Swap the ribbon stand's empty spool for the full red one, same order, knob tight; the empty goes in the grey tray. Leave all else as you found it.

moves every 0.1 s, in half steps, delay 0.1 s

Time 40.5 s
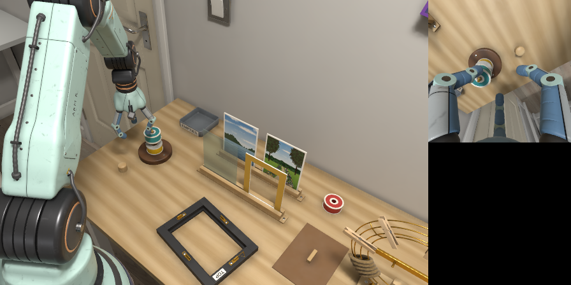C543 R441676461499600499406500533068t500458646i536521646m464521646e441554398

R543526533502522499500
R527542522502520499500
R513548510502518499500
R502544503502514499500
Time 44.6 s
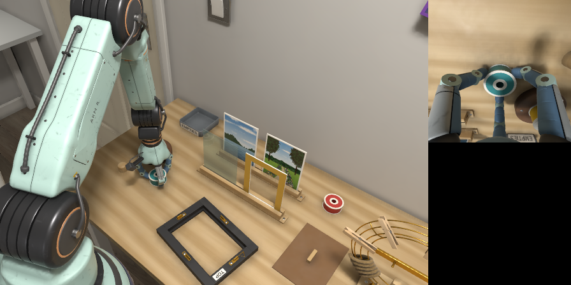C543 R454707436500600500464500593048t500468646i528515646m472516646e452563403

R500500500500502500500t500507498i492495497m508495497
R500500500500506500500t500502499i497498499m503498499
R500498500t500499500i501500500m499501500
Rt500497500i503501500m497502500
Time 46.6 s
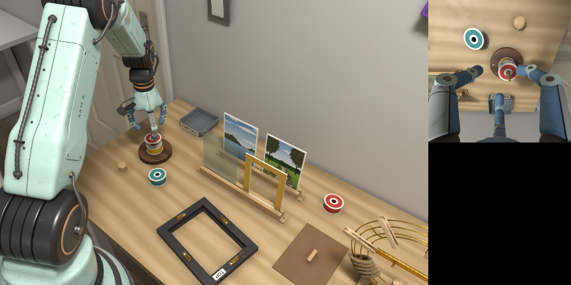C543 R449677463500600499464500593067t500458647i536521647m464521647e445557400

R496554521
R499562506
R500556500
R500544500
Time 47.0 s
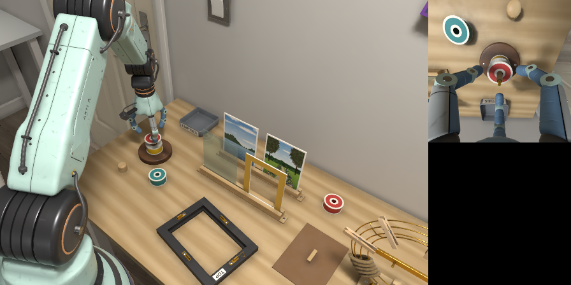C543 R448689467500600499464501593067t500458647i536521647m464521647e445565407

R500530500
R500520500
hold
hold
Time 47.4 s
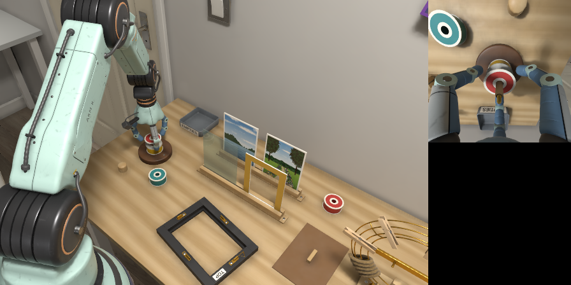C543 R448695467500600500464500593067t500458647i536521647m464521647e445568409

R502500499500498500500
hold
R500500500500500500500
Rt500507500i495497500m506497500
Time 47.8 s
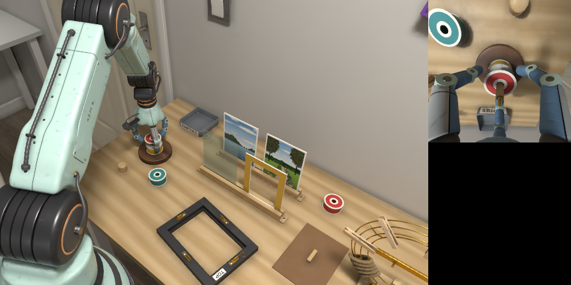C543 R448695467500600500464500593067t500458647i536521647m464521647e445568409

Rt500513500i489494500m511494500
Rt500513500i489494500m511494500
Rt500512500i489494500m511494500
Rt500504499i496498499m504498499
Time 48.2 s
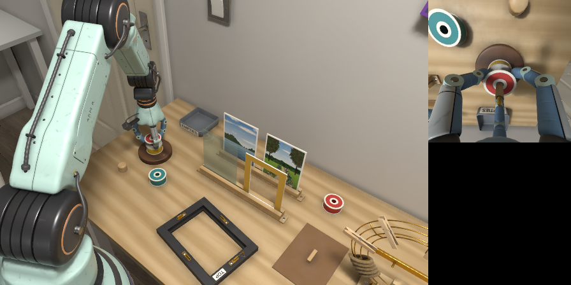C543 R448695467500600500464500593041t500472647i525515647m475515647e445568409

Rt500506497i493496497m507496497
Rt500509496i491494495m510494495
Rt500508497
R500496500t500508498i493496498
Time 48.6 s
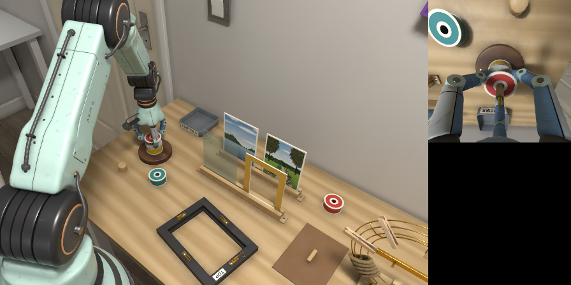C543 R448695467500600500464500593032t500476645i520511644m479512645e445568409

R500482500t500505499i498499500m503498499
R498466501502500499500
R498446501502502499500
R500430500503504500500t500506498i497497499m504497499
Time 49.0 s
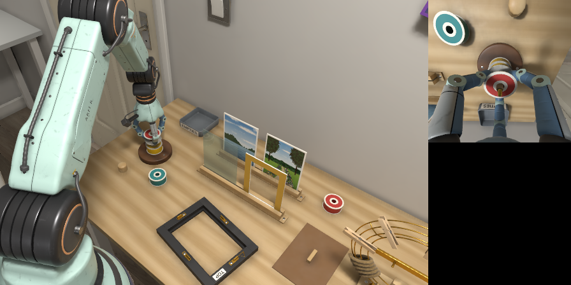C543 R448688467500600501464499593032t500475646i520512645m479512645e445564406

R501430502503506500500t500507498i496497499m505496499
R506438508502506499500t500508497i495496498m506496498
R521460521500506500500t500505498i498497499m503497499
R538480536500506500500
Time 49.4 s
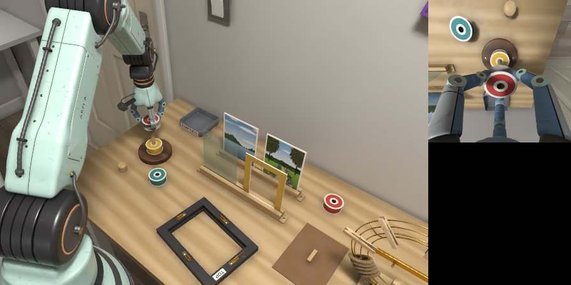C543 R450675469501600502468498595032t500476646i520512645m480512645e445557401

R556494553502508499500
R566500566502510499500
R573508572504510499500
R574516574504510499500t500506498i496496499m504496499
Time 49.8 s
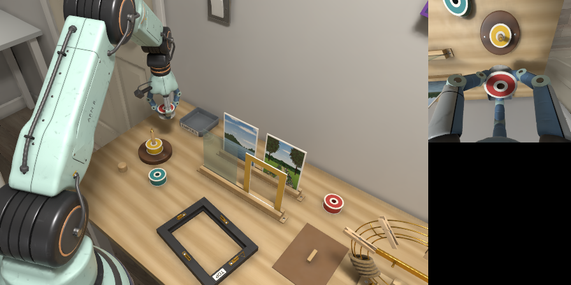C543 R464675483501600504475497597032t500476646i520512645m480512645e451567407

R574532570504512499500t500507497i495495498m505495498
R566546563504510499500
R554556554503510498500
R543560543503508498500
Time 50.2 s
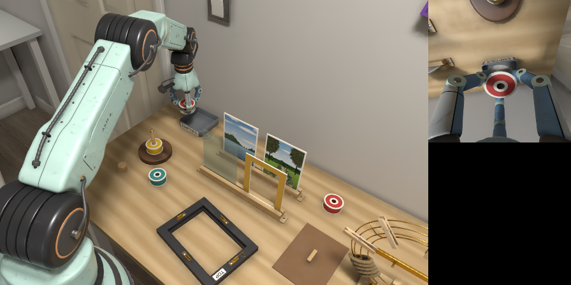C543 R479684497502600505483495598031t500476645i520512645m480512645e457588416

R529554531503506500500m505495498
R520544520503506500500
R514532515502504499500t500506498i497496499m503496499
R509520508t500505499i499497500m502497500
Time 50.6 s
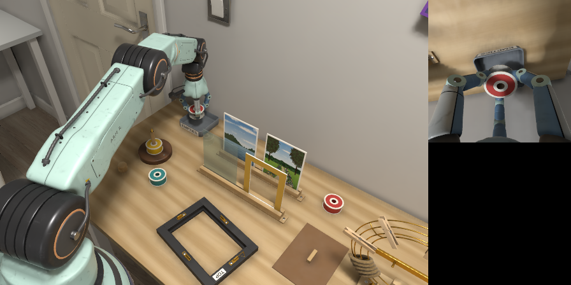C543 R484694502502600506487494599031t500476645i520512645m480512645e459604419

R504510505
hold
Ri498497499m501497499
hold
R500502500500502500500
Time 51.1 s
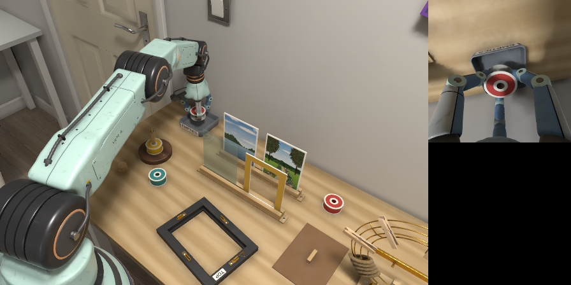C543 R484695502502600506487494599032t500475646i521512645m480512645e459606419

R500516500
R502530499
R502540499
R501542502
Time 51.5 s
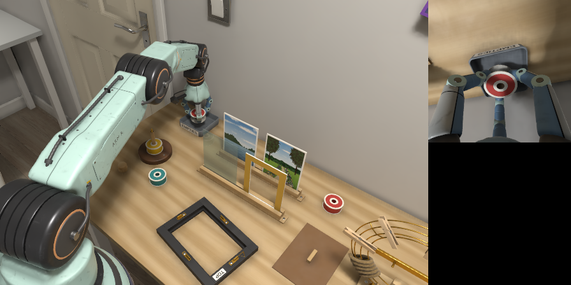C543 R484699502502600506488494599032t500476646i521512645m479512645e459610420

R500534500
R500522500
hold
hold
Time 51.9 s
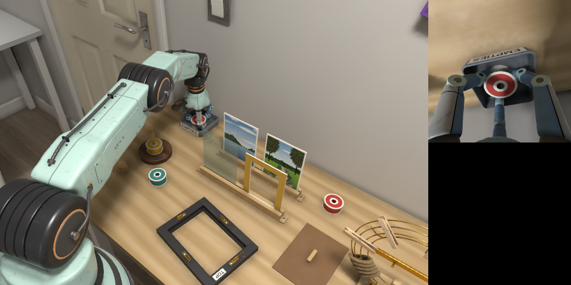C543 R484706502502600506488494599032t500476646i521512645m479512645e459614420

R500502500
hold
Rt500505498i499498500m501497500
Rt500502499i500499500m500499500
Rt500499500i501500500m499501500
Rt500496500i503502500m497502500
Rt500495500i505503500m495503500
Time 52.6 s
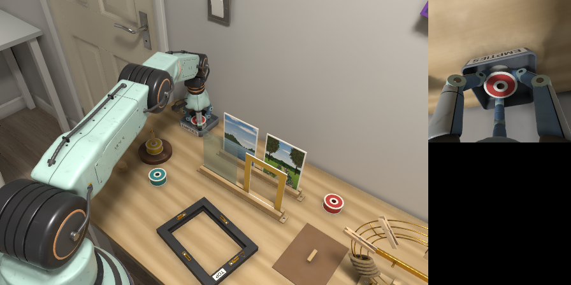C543 R484706502502600506488494599034t500474646i521512645m479513645e459614420

Rt500492500i508505501m492504501
Ri509505502m491504502
Ri508505502m496502501
Rt500499501i507504502m499501501
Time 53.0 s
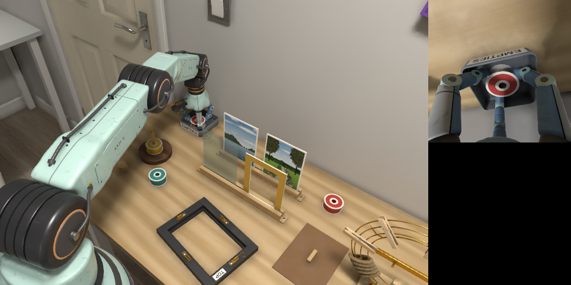C543 R484706502502600506488494599050t500467646i528516645m471517646e459614420

Ri502501501
Ri498499500
Rt500503499i495497499m504498499
Rt500501500i497499500m501500500
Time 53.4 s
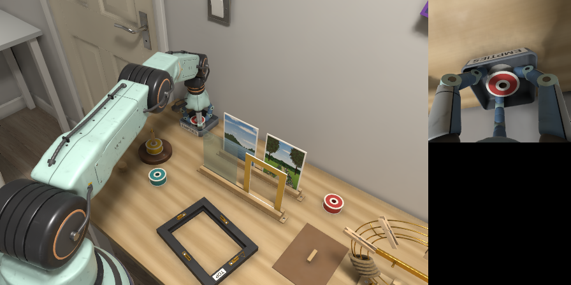C543 R484706502502600506488494599052t500467647i530517647m471517646e459614420

Rt500493500i504503500m494503500
R500498500500502500500i506504500
R500496500500504500500t500492500m494503500
R500494500500504500500t500497500
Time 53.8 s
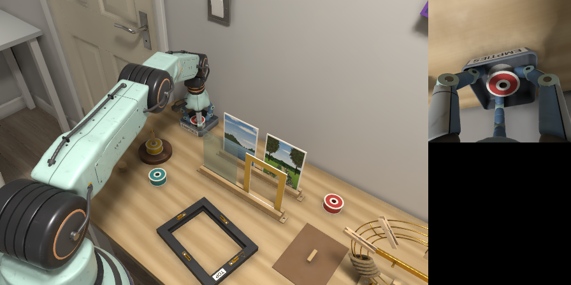C543 R484706502502600506489494599062t500460647i534520646m466519646e459614420

R500492500
R500490500
R500488500
R500478500
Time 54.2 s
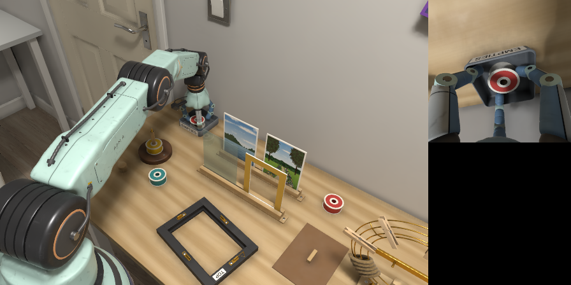C543 R485703502502600506490494599065t500459647i535520646m465520646e459612420

R500464500
R499442498500496500500
R497424492500490500500
R495408486498486501500
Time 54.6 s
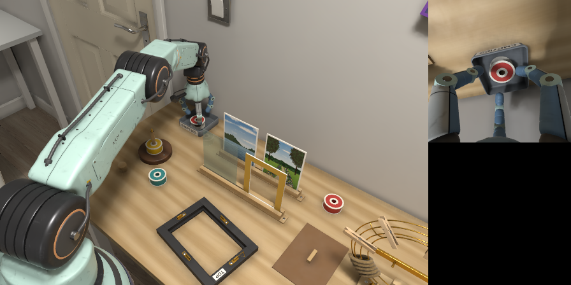C543 R484692502502600506486494599065t500459647i535520646m465520646e459602419

R491396479497486500500
R491394475497486500500
R495394471497484500500
R511406461497486500500
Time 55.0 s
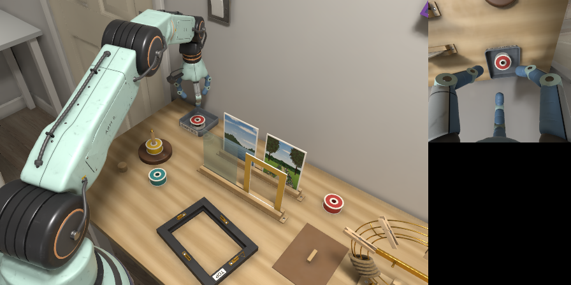C543 R483668496502600505475495597065t500459647i535520646m465520646e458582413

R527416449497486500500
R545434437498484501500
R560450431498484501500
R572466427497486500500
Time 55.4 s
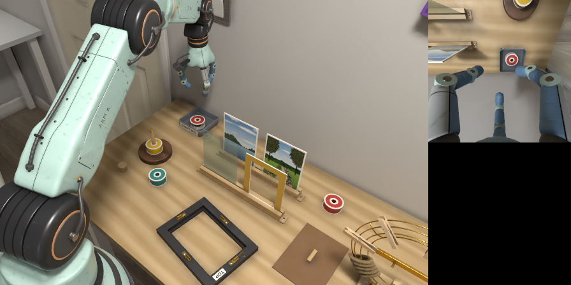C543 R492653483501600505464496593065t500459647i535520646m465520646e462566402

R580478426497486500500
R580490426497484500500
R581496428497484500500
R581498428497486500500
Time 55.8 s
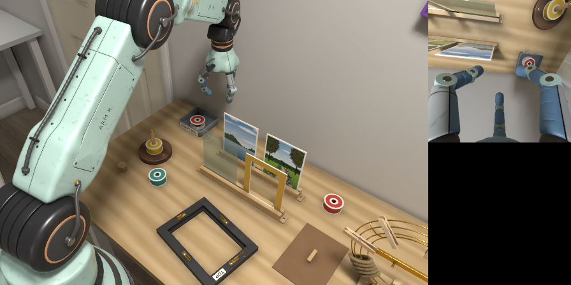C543 R512650464501600504452497588065t500459647i535520646m465520646e469559392

R581500428497486500500
R582498429499486498500
R584500428499484498500
R582500427497484500500
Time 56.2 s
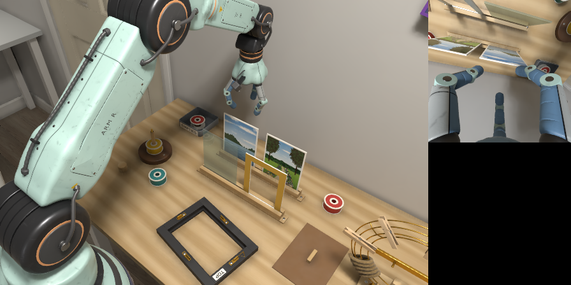C543 R530650448501600503442498581065t500459647i535520646m465520646e476557385

R582500427497486500500
R584500428499486498500
R584502428499484498500
R582502427498484501500
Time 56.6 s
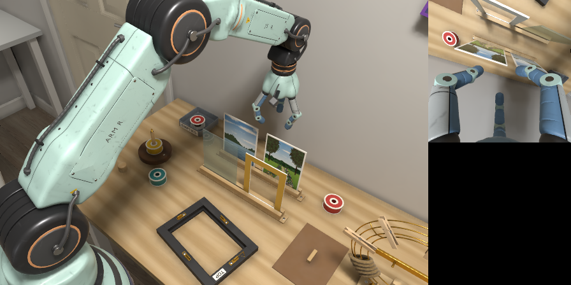C543 R546650434501600503434498575065t500459647i535520646m465520646e484559378

R581500428498486501500
R584500428499486498500
R584502428499484498500
R582506429497484500500
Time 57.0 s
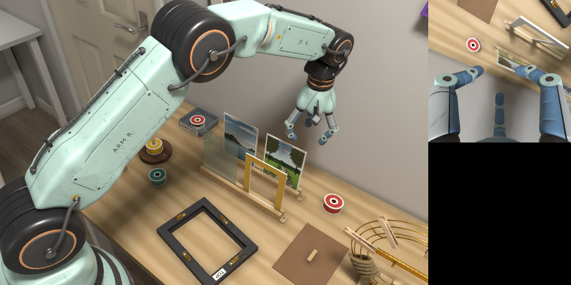C543 R564650418500600502426498567065t500459647i535520646m465520646e494564372

R582514429499486498500
R577532436499486498500
R569550445499486498500
R554572461499486498500
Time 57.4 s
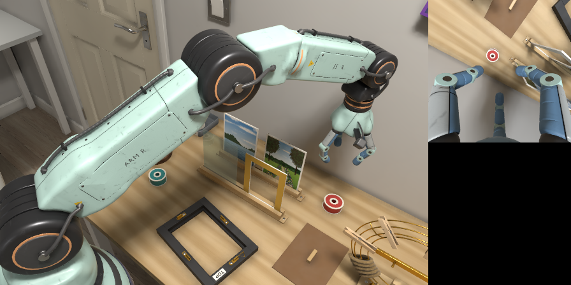C543 R583659402500600501418499557065t500459647i535520646m465520646e504576367

R537590476499486498500
R523602490499486498500
R510604503500484500500
R500596510500486500500
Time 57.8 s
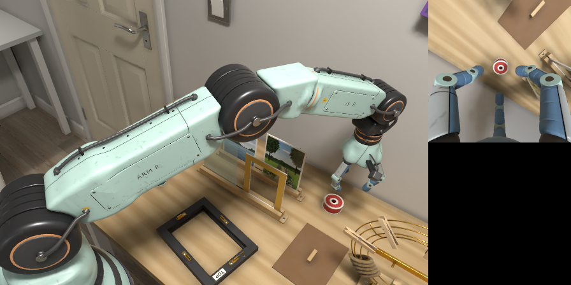C543 R587678401500600501412499548065t500459647i535520646m465520646e511590368

R497584512499490498500
R496566511499492498500
R496552508500492500500
R499536506500494500500
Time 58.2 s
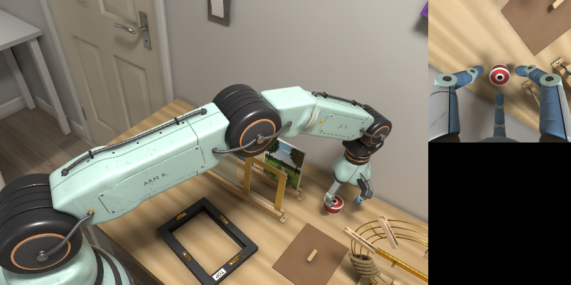C543 R586694403500600500409500542065t500459647i535520646m465520646e513600370

R500524503
R498510501
hold
hold
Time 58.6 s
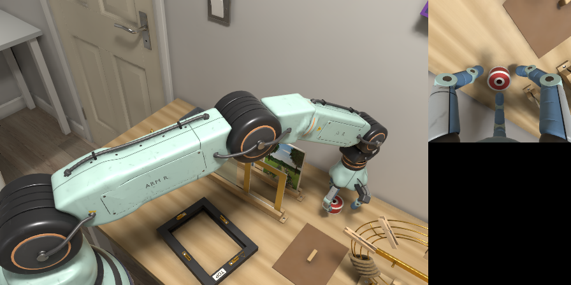C543 R586697403500600500409500541065t500459647i535520646m465520646e513602370

hold
R500500513500498500500t500499500i502501500m498501500
R498504524
R497518522
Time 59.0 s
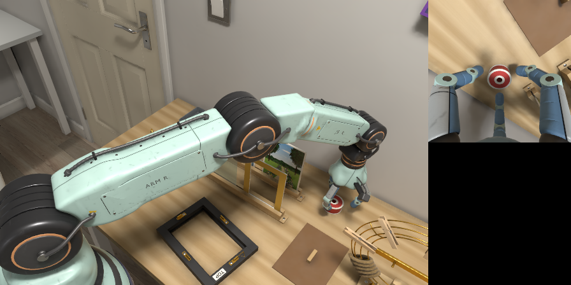C543 R586697406500600500408500540067t500459647i536521646m464521646e513604371

R498528517
R499534508
R500534503
R500524500
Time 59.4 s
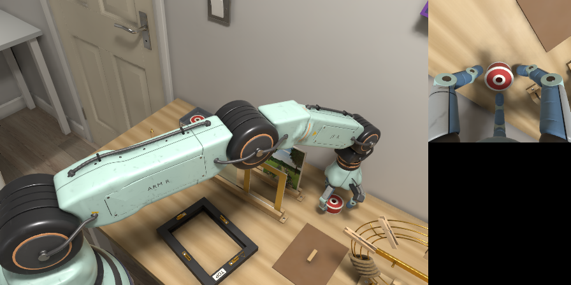C543 R586704408500600500408500540068t500458647i536521646m464521646e513611373

R500516500
hold
hold
hold
